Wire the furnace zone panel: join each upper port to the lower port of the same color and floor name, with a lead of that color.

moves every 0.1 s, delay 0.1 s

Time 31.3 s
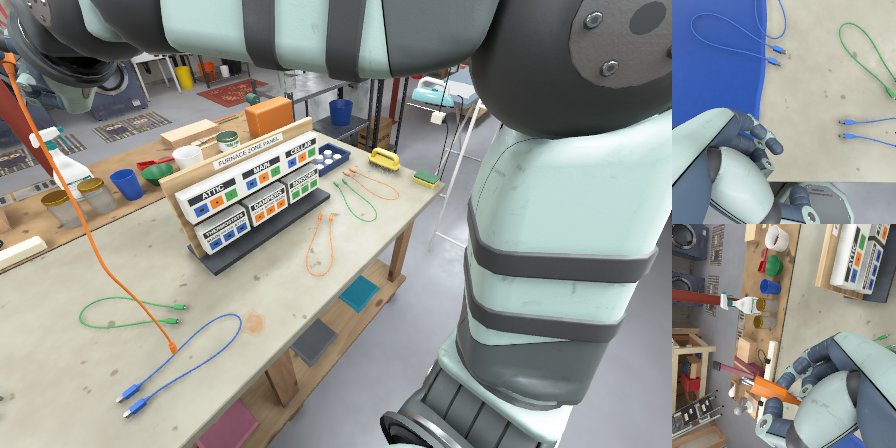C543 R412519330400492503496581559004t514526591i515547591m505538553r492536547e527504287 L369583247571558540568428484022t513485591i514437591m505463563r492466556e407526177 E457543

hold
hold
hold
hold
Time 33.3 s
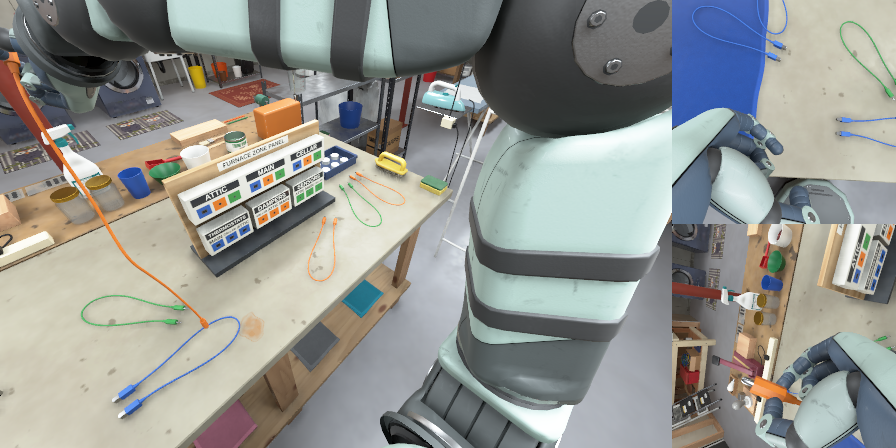C542 R413519331400493503496581559004t514526591i515547591m505538553r492536547e528504287 L370583248571558540567428483022t513485591i514437591m505463563r492466556e406526178 E457543

Rt502504498i501496498 B504446535
B504442539
B504438541
B505436542
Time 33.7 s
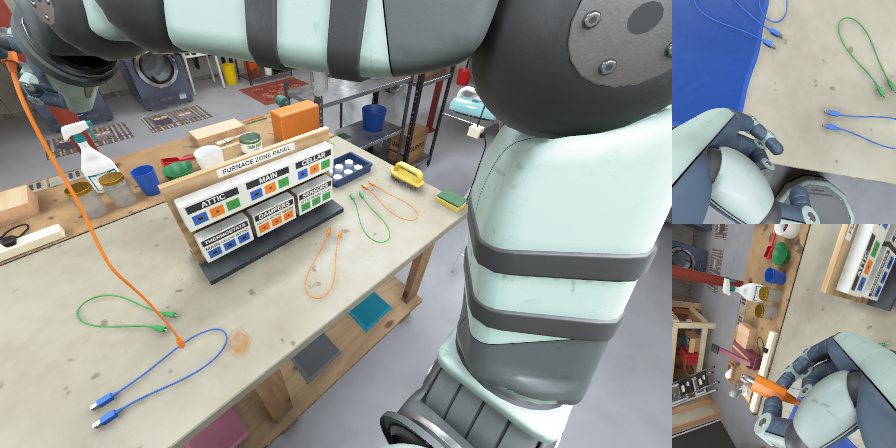C543 R412519331400492503496581559004t516526590i516547591m505538553r492536547e526504285 L370583248571558540568428484022t513485591i514437591m505463563r492466556e404526176 E457543

B505435543
B505436543
B504437542
B504442538
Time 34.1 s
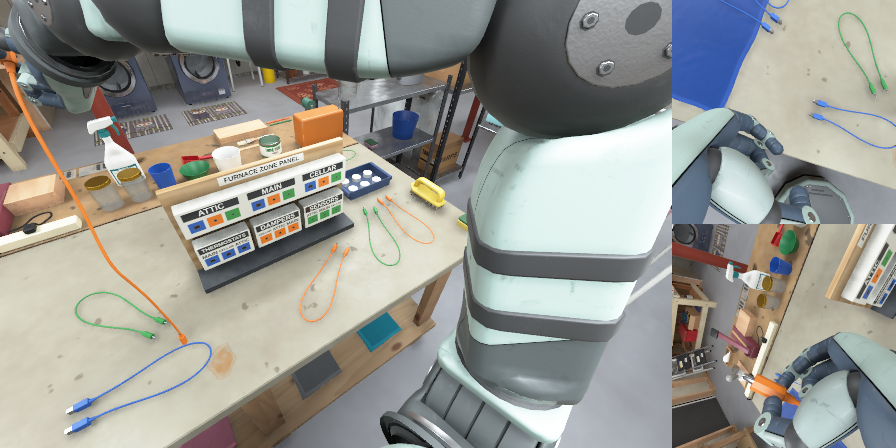C543 R412519330400492503496581559004t516526590i516547591m505538553r492536547e525504285 L369583247571558540568428484022t513485591i514437591m505463563r492466556e403526176 E457543

B503448534
B503454531
B502461526
B502470520
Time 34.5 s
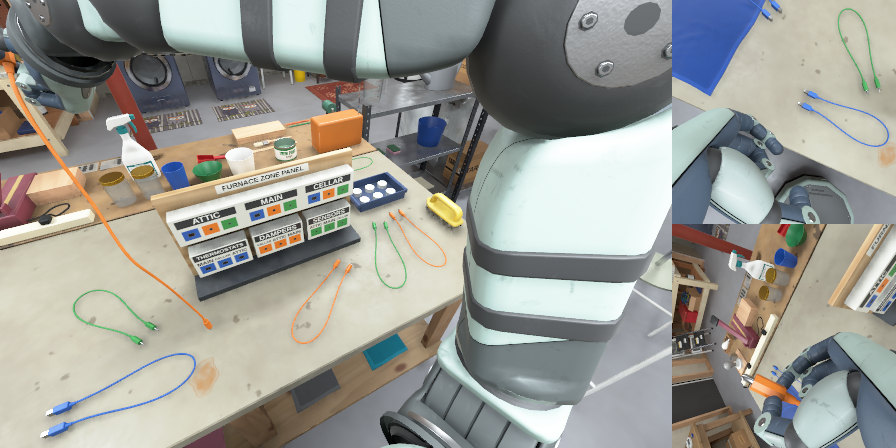C543 R412519330400492503496581559004t516526590i516547591m505538553r492536547e525504285 L369583247571558540568428484022t513485591i514437591m505463563r492466556e404526176 E457543

B501480514
B500489507
hold
hold
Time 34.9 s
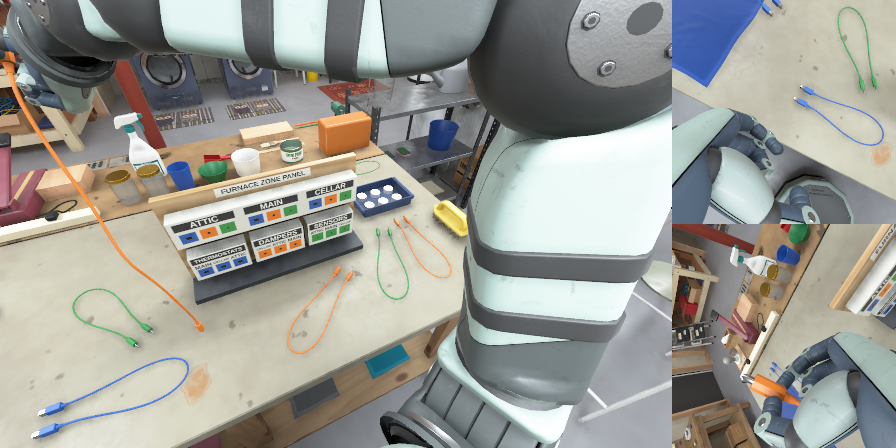C543 R412519330400492503496581559004t516526590i516547591m505538553r492536547e526504286 L369583247571558540568428484022t513485591i514437591m505463563r492466556e406526176 E457543

hold
hold
Rt499504499
hold
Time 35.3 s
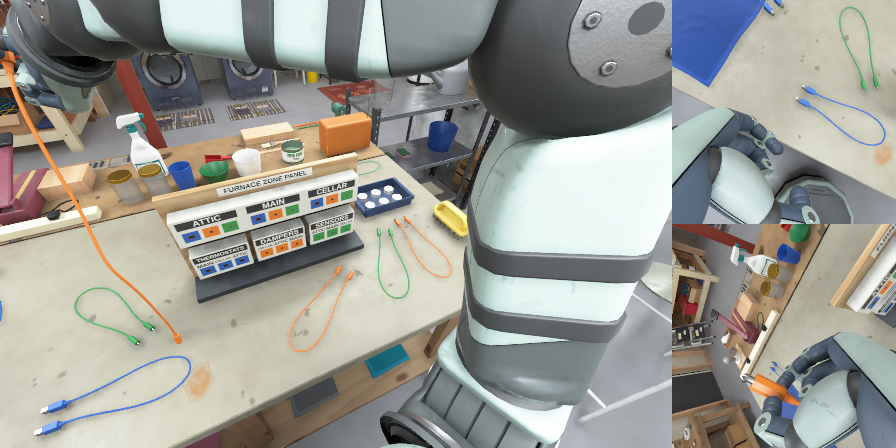C543 R412519330400493503496581559004t516526590i516547591m505538553r492536547e527504288 L369583247571558540567428484022t513485591i514437591m505463563r492466556e407526177 E457543

hold
hold
hold
hold
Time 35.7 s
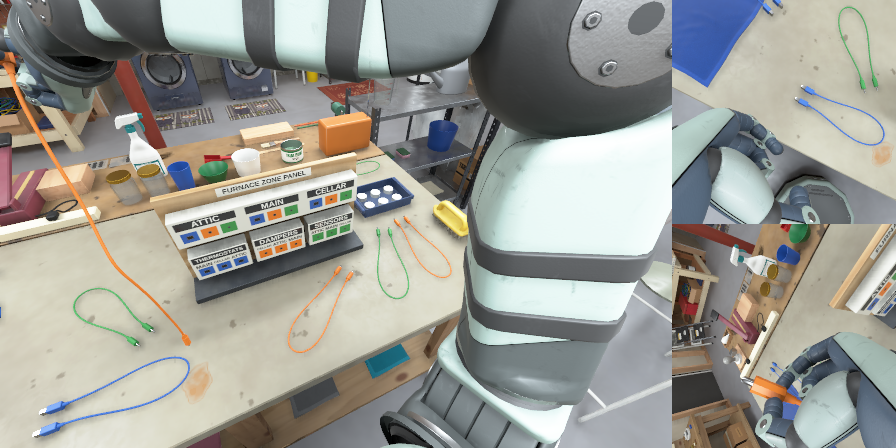C543 R412519330400492503496581559004t515526591i516547591m505538553r492536547e527504287 L369583247571558540568428484022t513485591i514437591m505463563r492466556e407526177 E457543

hold
hold
hold
hold
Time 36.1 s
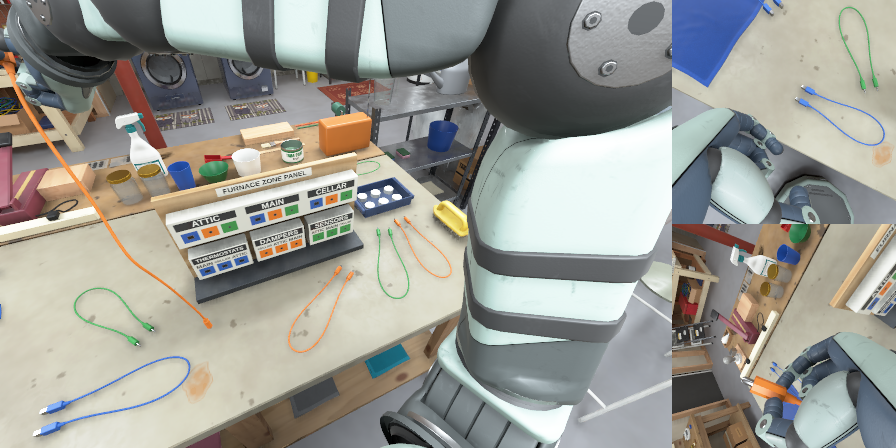C543 R412519330400492503496581559004t514526591i516547591m505538553r492536547e527504287 L369583247571558540568428484022t513485591i514437591m505463563r492466556e407526177 E457543

hold
hold
hold
hold
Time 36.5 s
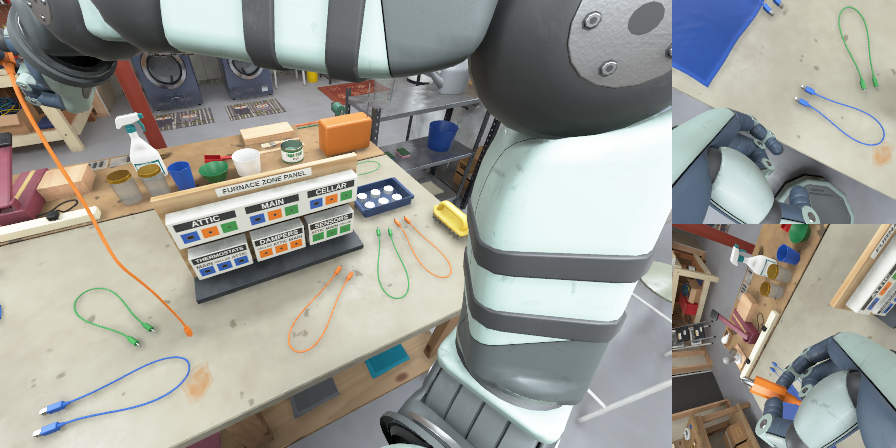C543 R412519330400492503496581559004t514526591i516547591m505538553r492536547e527504287 L369583247571558540568428484022t513485591i514437591m505463563r492466556e407526177 E457543

hold
hold
hold
hold
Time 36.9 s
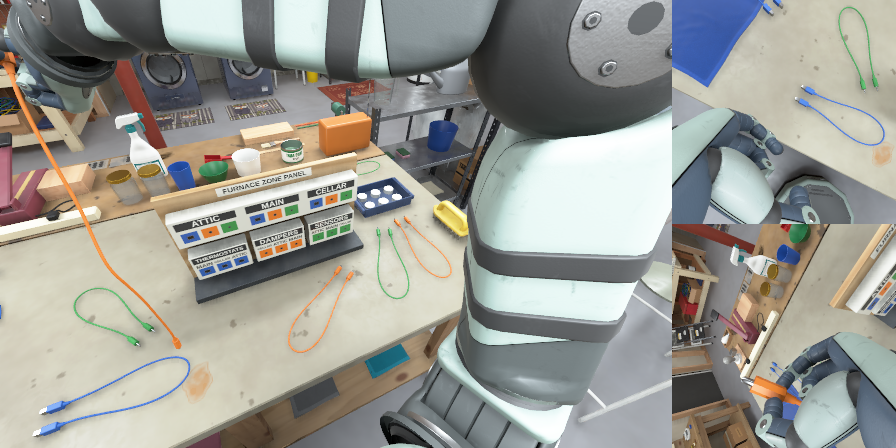C543 R412519330400492503496581559004t514526591i516547591m505538553r492536547e527504287 L369583247571558540568428484022t513485591i514437591m505463563r492466556e407526177 E457543

R504504502
R506510505
R509518509499499499500
R511525512499499498500
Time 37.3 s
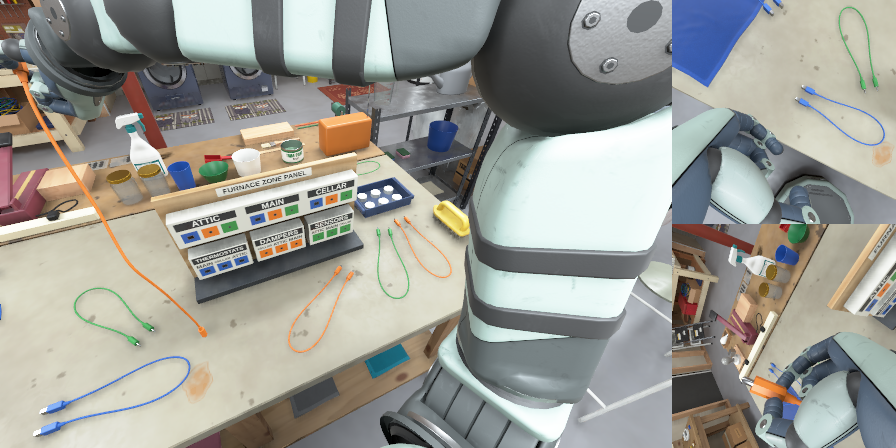C543 R413522332400493503496581559004t514526591i516547591m505538553r492536547e528504288 L369583247571558540568428484022t513485591i514437591m505463563r492466556e407526177 E457543

R514530517500499498500
R515532522500499499500
R516531526500499499500
R516528529
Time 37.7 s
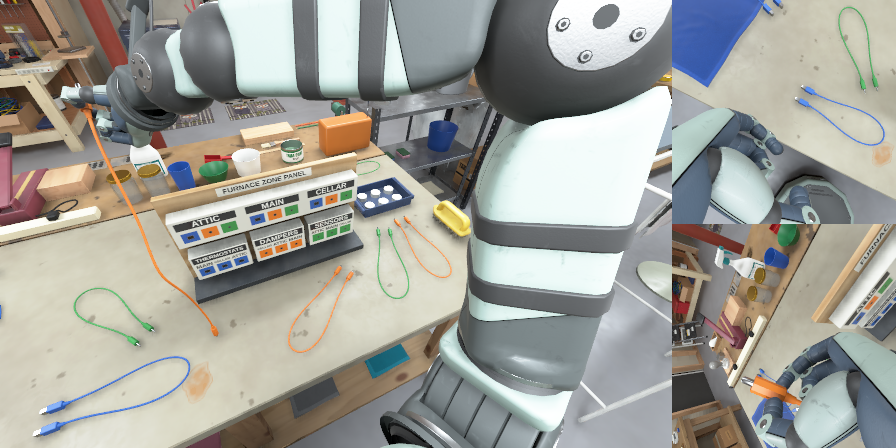C543 R418535340400495501497581558004t514526591i516547591m505538553r492536547e531506295 L369583247571558540568428484022t513485591i514437591m505463563r492466556e407526177 E457543

R516525533
R517522535
R517518537
R518516538
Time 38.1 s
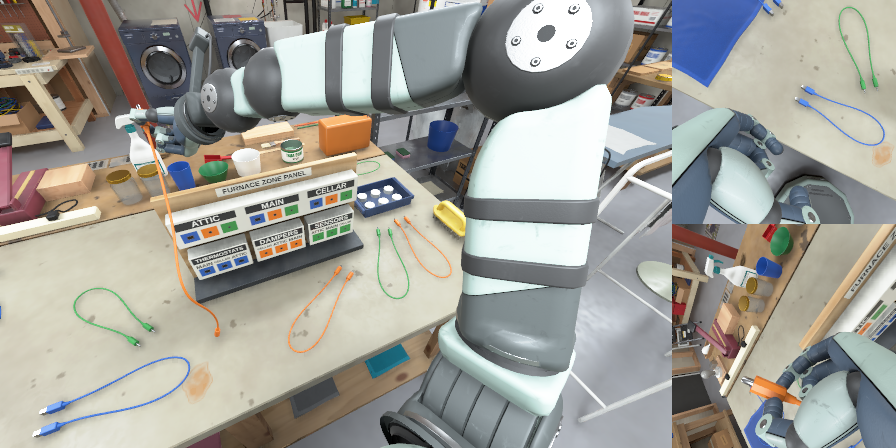C543 R425546355400496501497581558004t514526591i516547591m505538553r492536547e534510305 L369583247571558540568428484022t513485591i514437591m505463563r492466556e407526177 E457543

R518514539
R518512539499500500500t502504498
R519512536
R519515532499500499500
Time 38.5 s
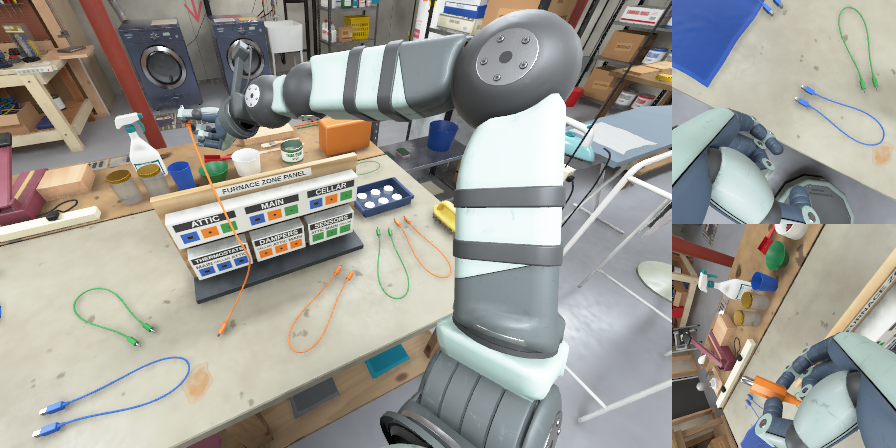C543 R431552372400496501497582557004t515526591i516547591m505538553r492536547e536516315 L369583247571558540568428484022t513485591i514437591m505463563r492466556e407526176 E457543

R520521522497500499500
R521528510494500499500
R523535499492500498500
R524542491491500497500
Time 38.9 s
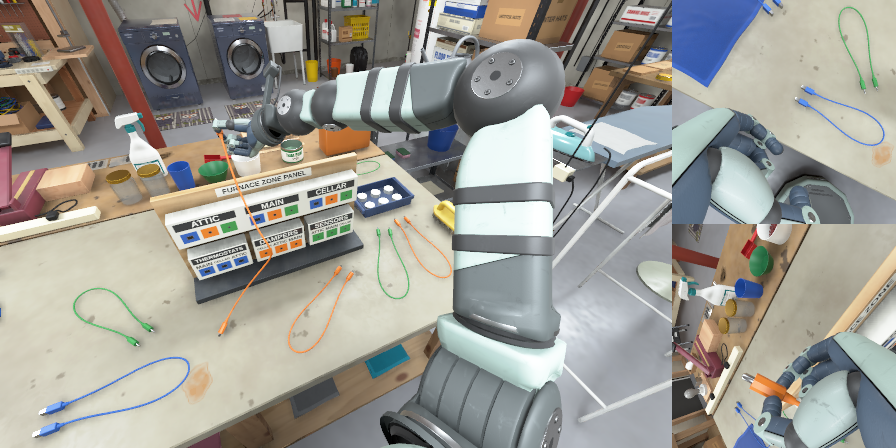C543 R440563380400498501498585552004t516526590i516547591m505538553r492536547e540522321 L369583247571558540568428484022t513485591i514437591m505463563r492466556e407526176 E457543

R524544486490499497500
R524545485489499497500
R524546485488499497500
R524546486488498496500e509513509
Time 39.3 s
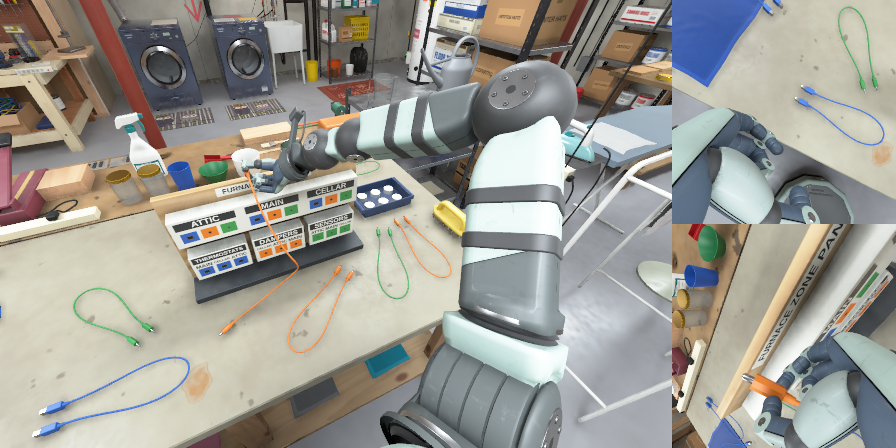C543 R450583375400502500502593538004t516526590i516547591m505538553r492536547e548527325 L369583247571558540568428484022t513485591i514437591m505463563r492466556e406526176 E457543

R524546486488498496500e508514509
R524546485488499497500e509517510
R524546484488499498500e509520511
R524546485488499498500t499504499
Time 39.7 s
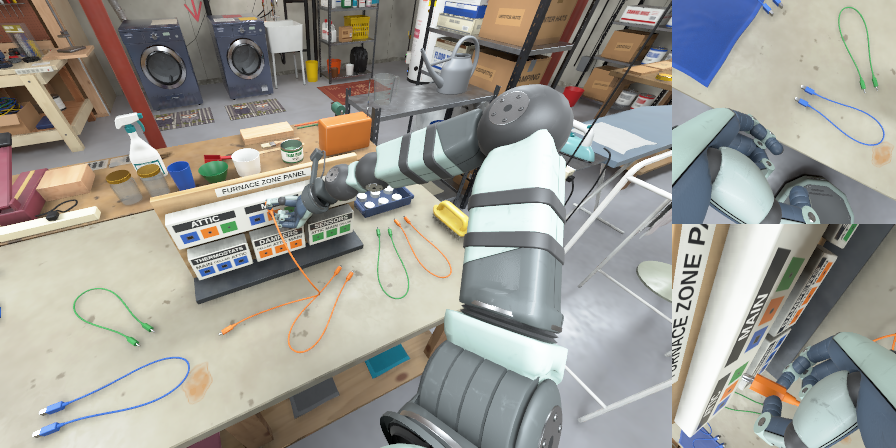C543 R460604369400507497506598520004t516526590i516547591m505538553r492536547e553534328 L369583247571558540568428484022t513485591i514437591m505463563r492466556e406526176 E457543

R524546486488500498500
R524546486488500498500
R524546485489500499500
R525546485489501500500
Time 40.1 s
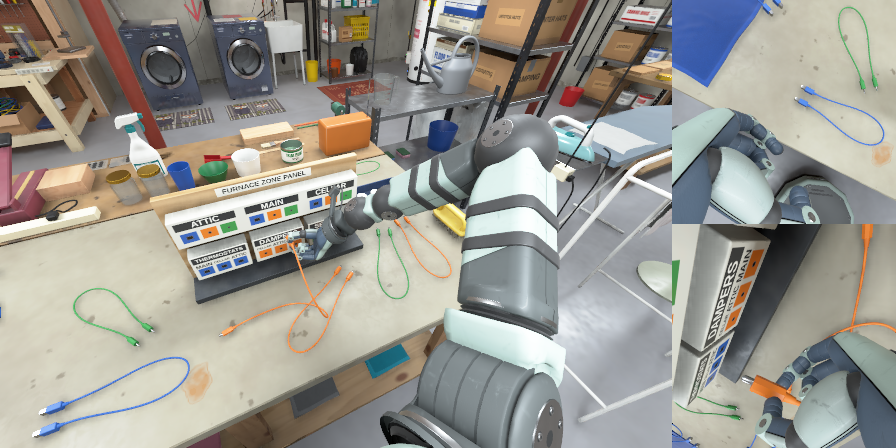C543 R471625363401509495509600502004t515526591i516547591m505538553r492536547e557543333 L369583247571558540568428484022t513485591i514437591m505463563r492466556e406526176 E457543

R524545486489502500500
R522544488490502500500
R515536496492502500500
R509528506493502499500
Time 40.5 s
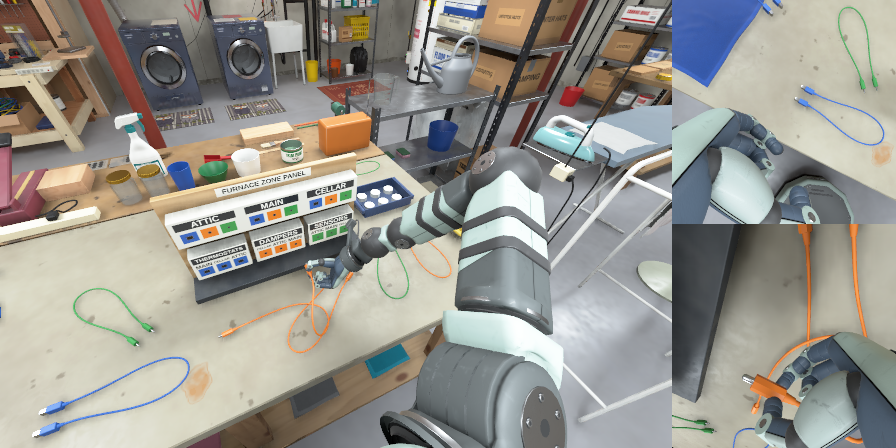C543 R480645358400508497509599486004t515526591i516547591m505538553r492536547e560556337 L369583247571558540568428484022t513485591i514437591m505463563r492466556e406526176 E457543

R500517518
R493509526498501500500
R489503527t501505498i501495498
R490500523t501506498i501494497
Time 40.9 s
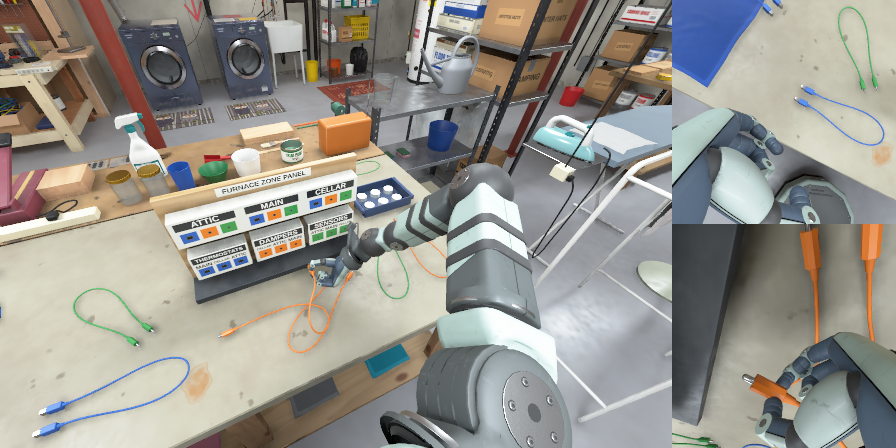C543 R479652367400509498509597480004t515526591i516547591m505538553r492536547e556565340 L369583247571558540568428484022t513485591i514437591m505463563r492466556e406526176 E457543

R493498516t500505498i500495497m500500499
R497498508t500504498
R499498503i501496498
hold
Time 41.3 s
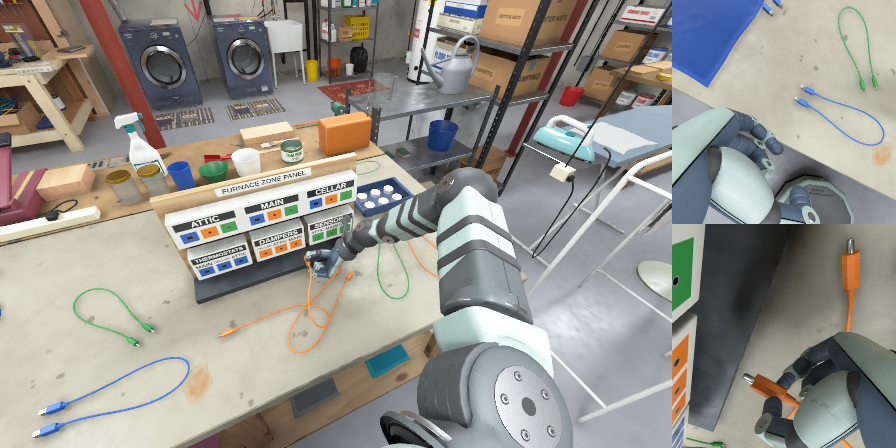C543 R476652373400509498509598480004t515526591i516547591m505538553r492536547e552568341 L369583247571558540568428484022t513485591i514437591m505463563r492466556e406526176 E457543

Rm500500501
hold
hold
hold
R500499498
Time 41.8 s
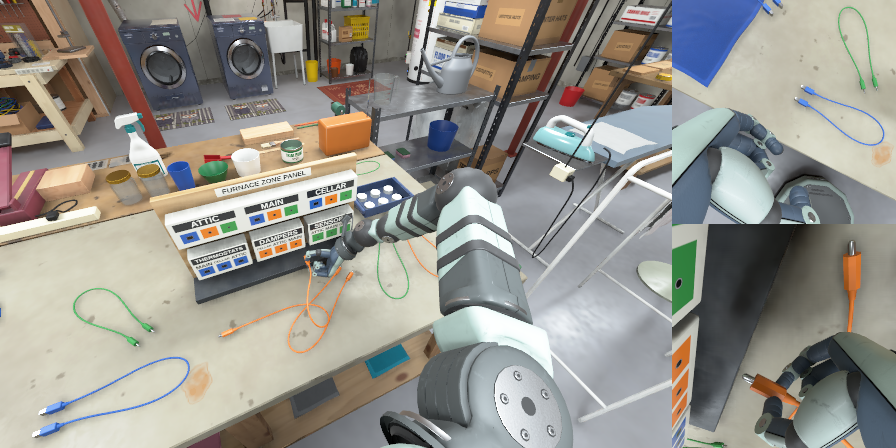C543 R476652373400509498509598480004t515526591i516547591m505538553r492536547e552568341 L369583247571558540568428484022t513485591i514437591m505463563r492466556e406526176 E457543

hold
R500499498
hold
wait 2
R499499500501499501500
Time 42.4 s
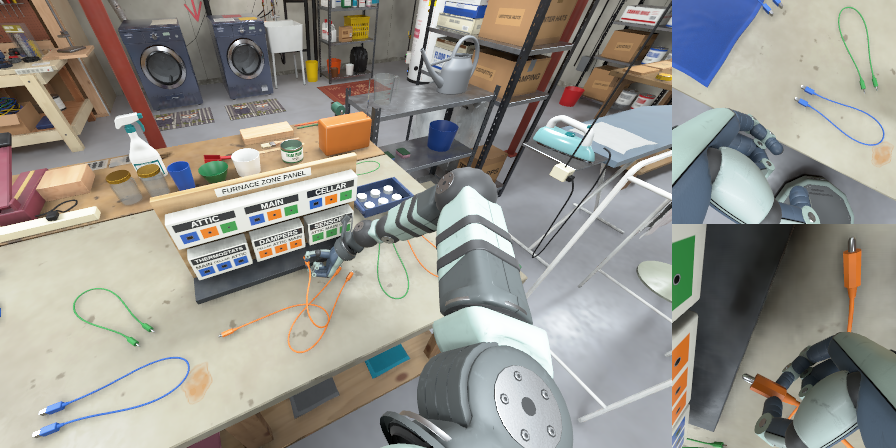C543 R476652373400509498509598480004t515526591i516547591m505538554r492536547e552568341 L369583247571558540568428484022t513485591i514437591m505463563r492466556e406526176 E457543

R497499501502497502500
R496499501502496502500
R496499501502496502500
R497499501502497502500
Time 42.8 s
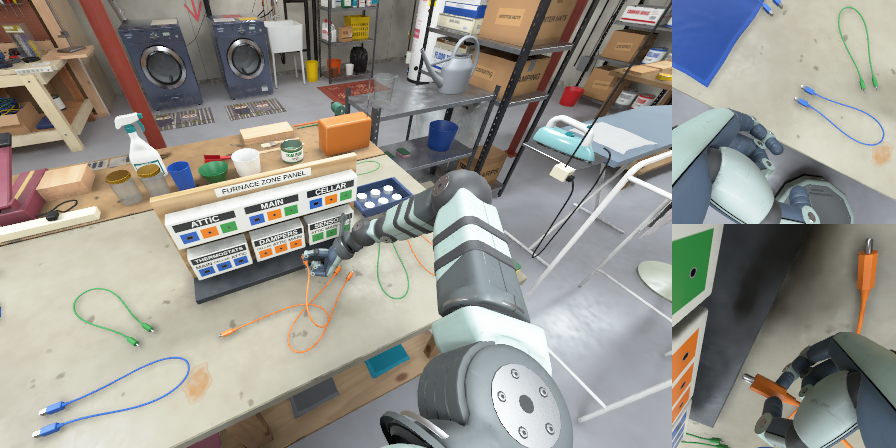C543 R474652373400507494508598482004t515526591i516547591m505538554r492536547e550569342 L369583247571558540568428484022t513485591i514437591m505463563r492466556e406526176 E457543

R497498503502498502500
R497498503
R498499503
R498499503
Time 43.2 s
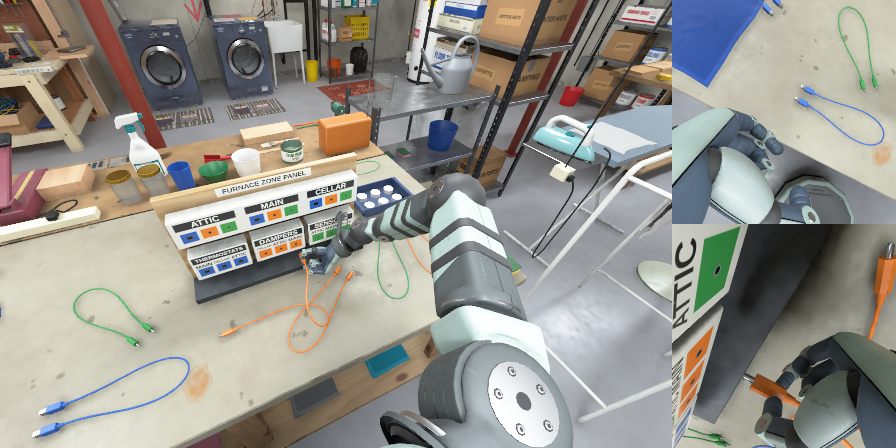C543 R473651375400504491506599485004t515526591i516547591m505538554r492536547e549571342 L369583247571558540568428484022t513485591i514437591m505463563r492466556e406526176 E457543

R498499504
R499499504
R499499504
R499499504
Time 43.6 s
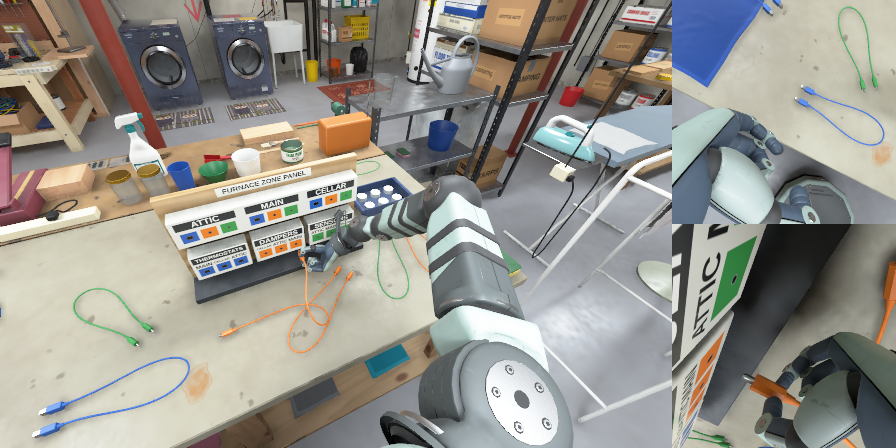C543 R472652377401505491506599484004t515526591i516547591m505538554r492536547e548572343 L369583247571558540568428484022t513485591i514437591m505463563r492466556e406526176 E457543

R498499504
R498499504
R499499503
R499499503
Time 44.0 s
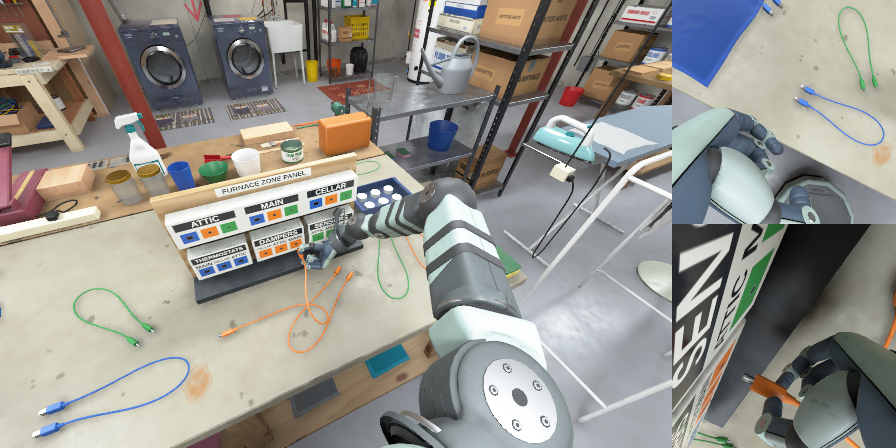C543 R471652379400505491506599484004t515526591i516547591m505538554r492536547e546574343 L369583247571558540568428484022t513485591i514437591m505463563r492466556e406526176 E457543

R498499504
R498499504
R499499504
R499499503
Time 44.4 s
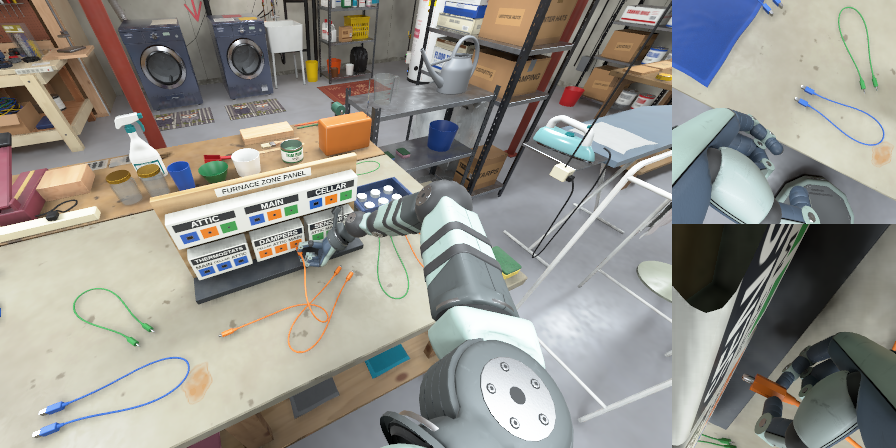C543 R470652381401505491506599484004t515526591i516547591m505538554r492536547e545575343 L369583247571558540568428484022t513485591i514437591m505463563r492466556e406526176 E457543

R499499502
R500499501
R500499501
R500499501
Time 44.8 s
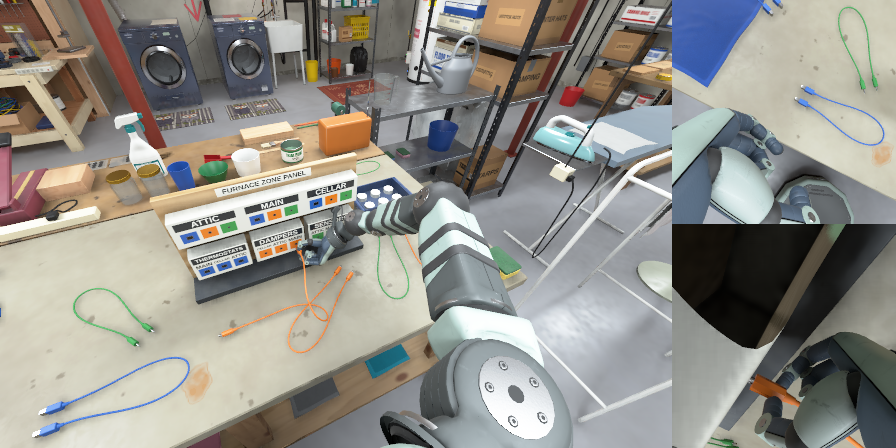C543 R469652382401505491506599484004t515526591i516547591m505538554r492536547e544576343 L369583247571558540568428484022t513485591i514437591m505463563r492466556e406526176 E457543

R499499501
R499499501
R499499502
R499498503
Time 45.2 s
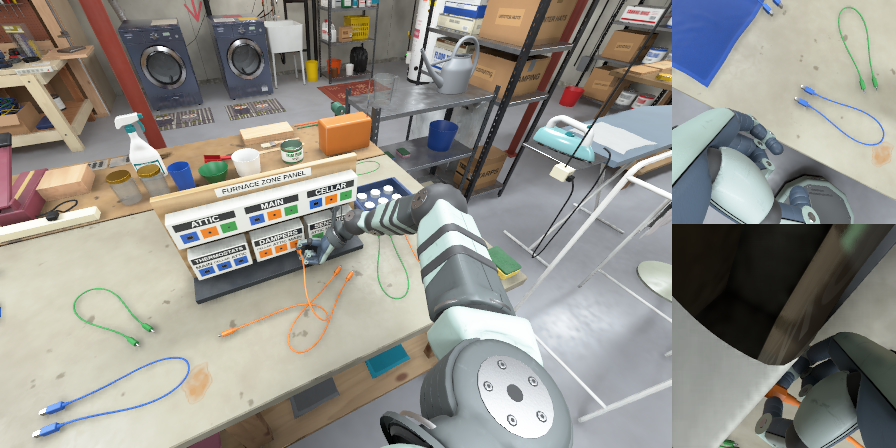C543 R469652383401505491506599484004t515526590i516547591m505538554r492536547e544577343 L369583247571558540568428484022t513485591i514437591m505463563r492466556e406526176 E457543

R499499503t501505498i501495497
R499499502t501506498i501494496m500500499
R499499502t502507498i501493496
Rt502508497i501492495
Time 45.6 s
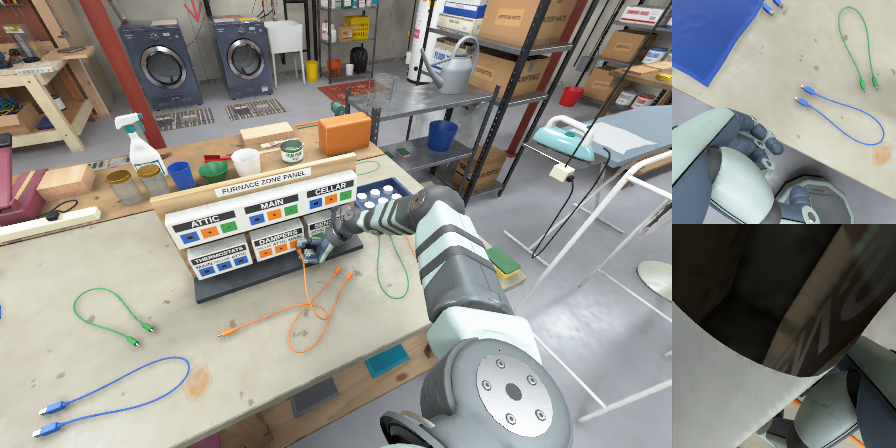C543 R468652384401505491506599484003t514526590i516547591m505538553r492536547e543578344 L369583247571558540568428484022t513485591i514437591m505463563r492466556e406526177 E457543

R501499499t502509497i501491495
Rr500501499
hold
hold
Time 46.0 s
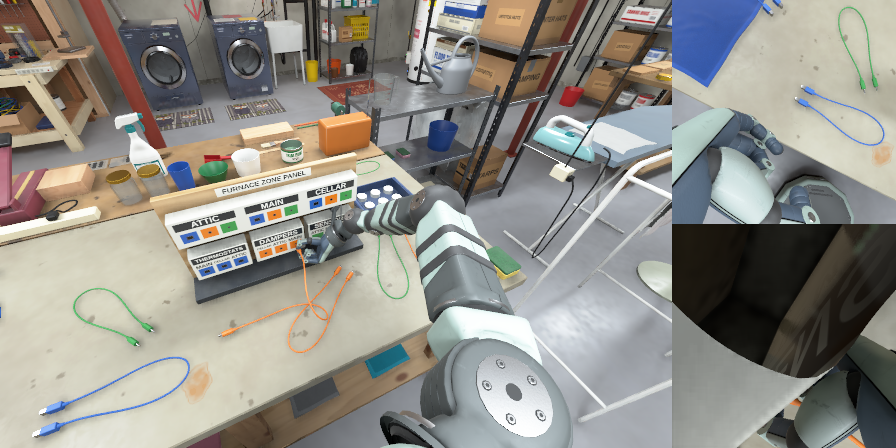C543 R469652384400504491506599484003t514526590i516546591m505538553r492536547e543578343 L369583247571558540568428484022t513485591i514437591m505463563r492466556e406526176 E457543

hold
R500499499
R500498499500502500500t502504498i501496498
R499498500500507500500t502504499
R499498500501511500500i501495498
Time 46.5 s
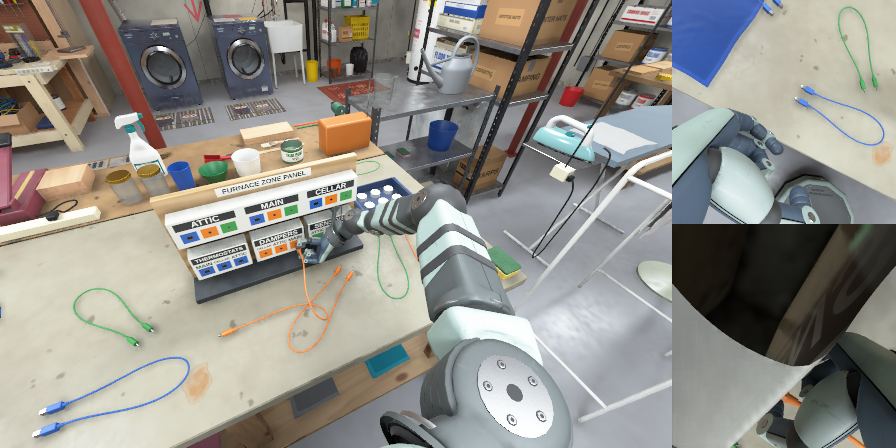C543 R468651384400504494505599484004t514526590i516547591m505538553r492537546e543577343 L369583247571558540568428484022t513485591i514437591m505463563r492466556e406526176 E457543

R499498500501512500500t502506498i501494497
R500499500500512500500t502507497i501493496
R500499501500513500500t502508497i501492496
R500499501500510500500t502509496i501491495
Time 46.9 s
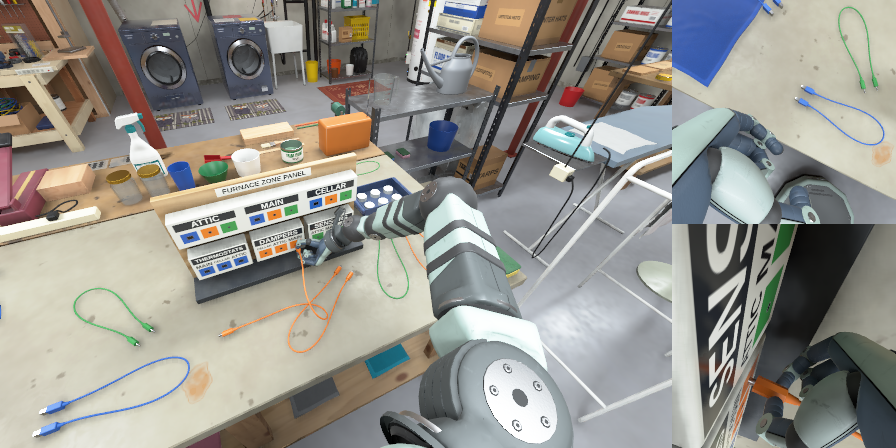C543 R468651385401505512503599484003t515526590i516547591m505538553r492537546e546573343 L369583247571558540568428484022t513485591i514437591m505463563r492466556e406526177 E457543

R501499501500505500500
R501500501500498500500
R501500501500492500500
R501499501500491500500
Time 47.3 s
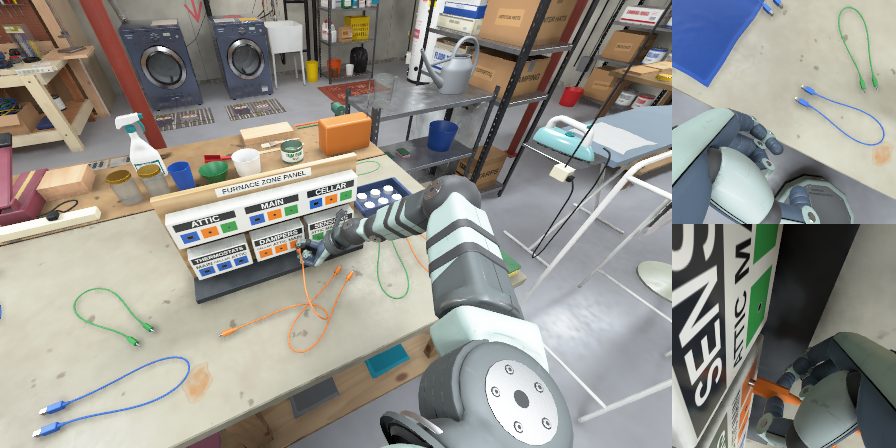C543 R468651385401505515502599484003t515526590i516546591m505538553r492537546e547572343 L369583247571558540568428484022t513485591i514437591m505463563r492466556e406526177 E457543

hold
hold
hold
R500500501501500500500t502511495i502490494
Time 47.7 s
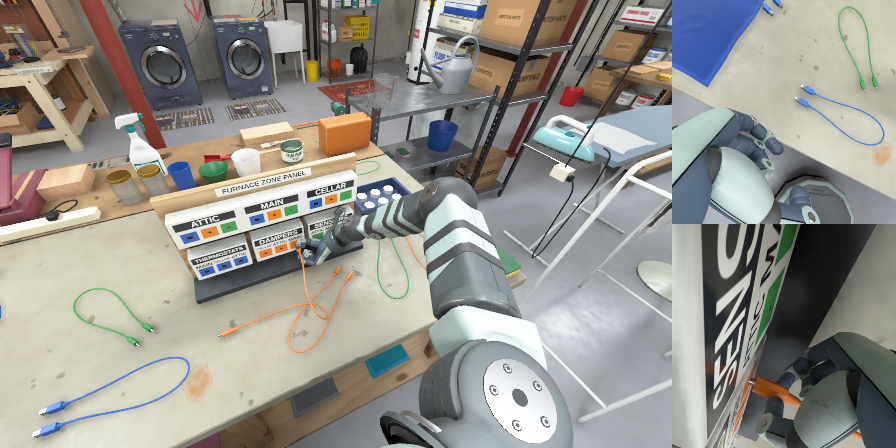C543 R468651385400505509503599484003t515526590i516546591m505538553r492537546e546573343 L369583247571558540568428484022t513485591i514437591m505463563r492466556e406526177 E457543

R499500503503501499500t503517491i503485490m500500501r500499501
R499500505504501498500t504519490i504483488
R498499505t504520490
R498498505i504483488m500500499
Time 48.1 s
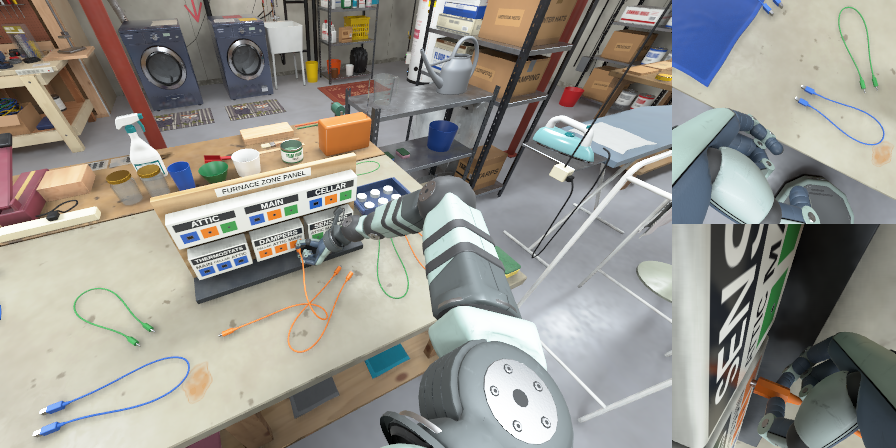C543 R468652386401506510505599487002t514527590i516546591m505538553r492536547e545573344 L369583247571558540568428484022t513485591i514437591m505463563r492466556e406526177 E457543

R499498505499501500500t505519489
R498497506r500501499
R498497506499500499500
R499497505
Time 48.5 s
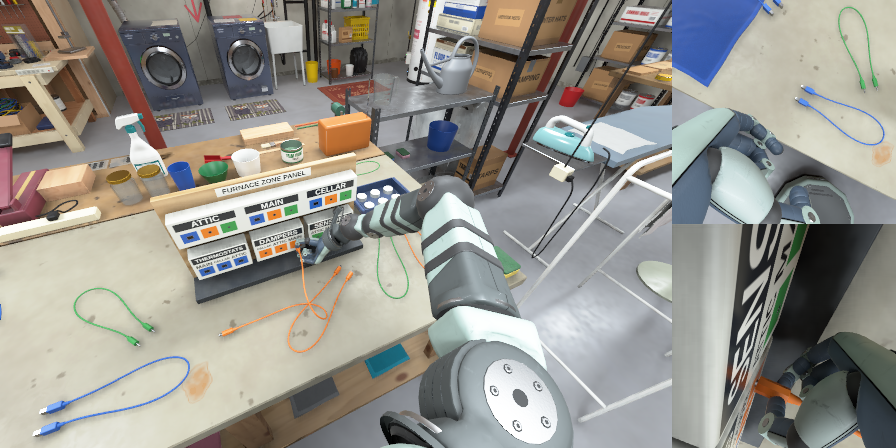C543 R467651386401507510505599486002t514528590i516546591m505538552r492536547e545573344 L369583247571558540568428484022t513485591i514437591m505463563r492466556e406526177 E457543

hold
R499497506
R498496506500499499500
R497496506
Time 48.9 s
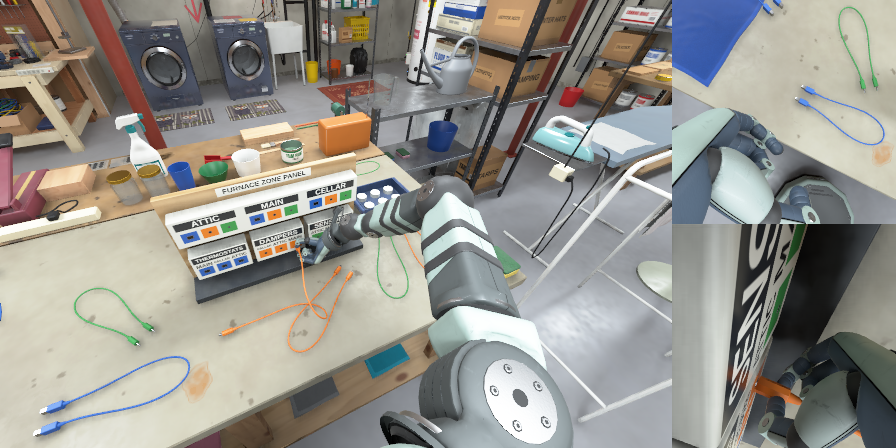C543 R467651387401507511505599485002t514528590i516546591m505538552r492537546e545573344 L369583247571558540568428484022t513485591i514437591m505463563r492466556e406526178 E457543

R498496507
R499496507
Rt503519489
R499497507
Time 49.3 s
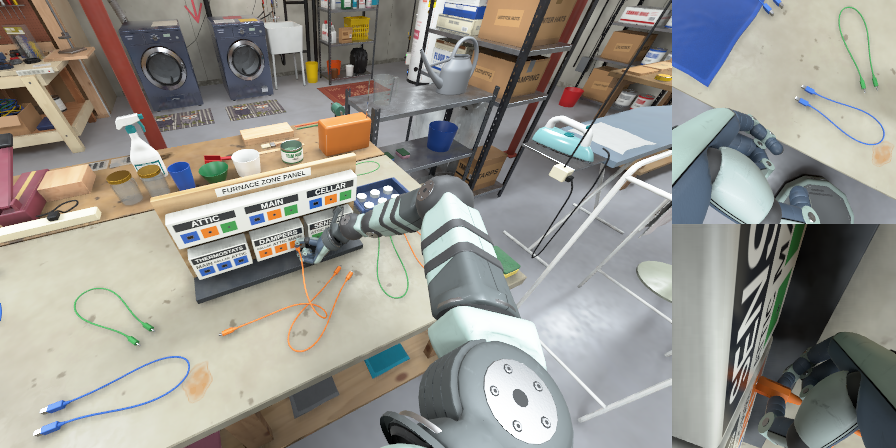C543 R467651387401507512505599485002t514528590i516546591m505538552r492537546e545573344 L369583248571558540568428484022t513485591i514437591m505463563r492466556e406526178 E457543

hold
R499497506
hold
hold
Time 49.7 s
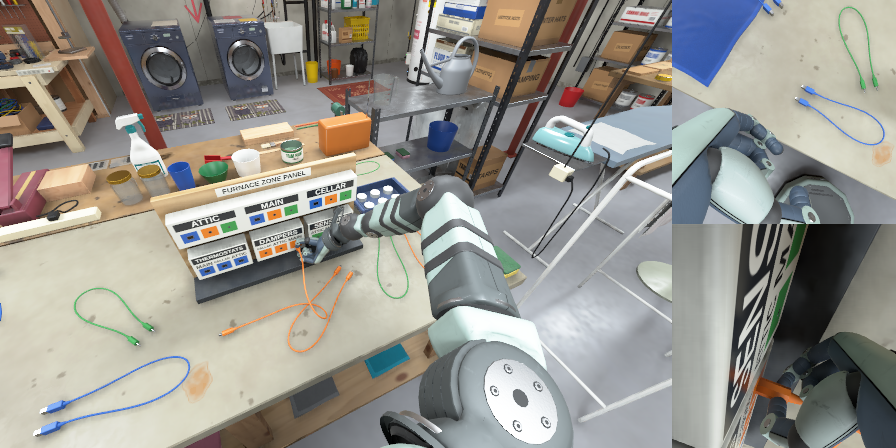C543 R467651387401507512506599485002t512528590i516547591m505538552r492537546e545573344 L369583248571558540568428484022t513485591i514437591m505463563r492466556e406526178 E457543

R500498501500499500500
R501497502499498500500
R501497501
R501496500500498500500i504482488
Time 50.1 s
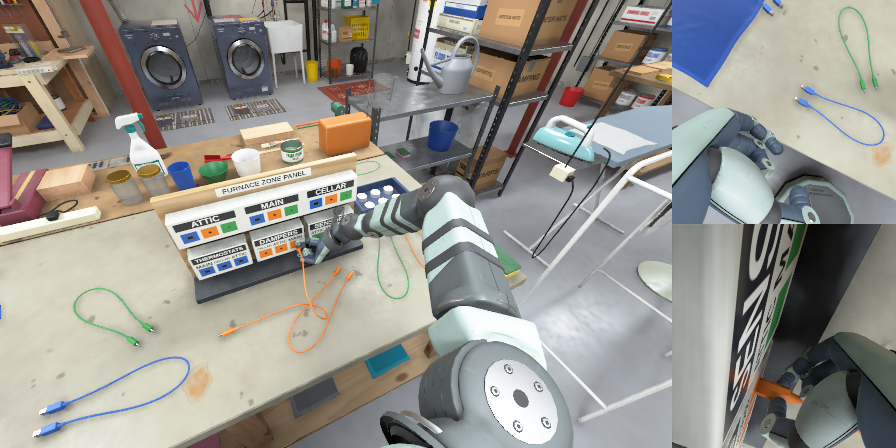C543 R468652387401507512505599485002t512528590i516546591m505538552r492537546e545572343 L369583247571558540568428484022t513485591i514437591m505463563r492466556e406526177 E457543

Rt504514492i503488492m500500502r500499502
Rt502503498i500500498m500500505r500499504
Rt502495501i499509500m500498507r500498507
Rt501494501i499510500m500499508r500499506
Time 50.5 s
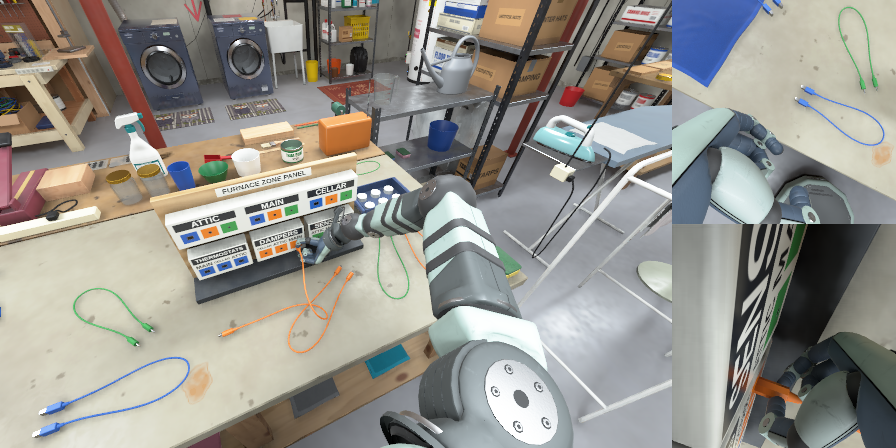C543 R468651386401507511505599485003t513527590i515549591m505537556r492536549e546572343 L369583247571558540568428484022t513485591i514437591m505463563r492466556e406526176 E457543

Rt501493501i499509501r500499505
Rt500497500i499504501m500500502r500499504
Ri500500501m500501502r500499504
R500499499i500499500
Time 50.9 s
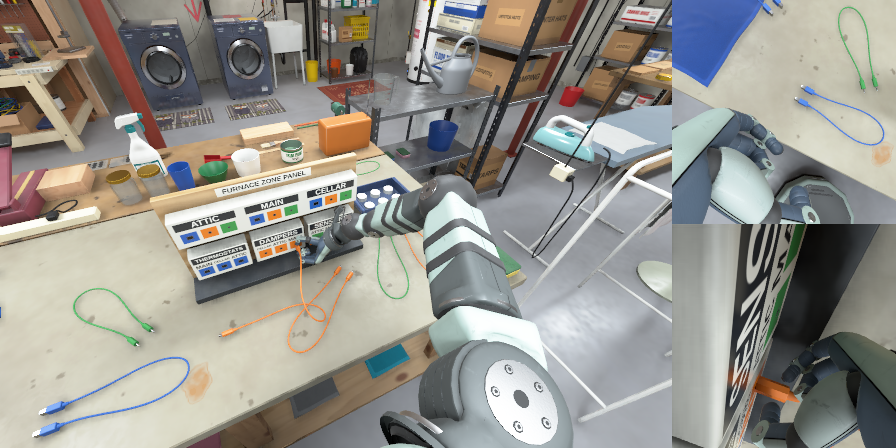C543 R468651386401506512505599485013t514521591i514558592m505536562r492534556e546572343 L369583247571558540568428484022t513485591i514437591m505463563r492466556e406526176 E457543

R502499498t500501500
R504499496
R510499492r499500500
R516499487r500500499
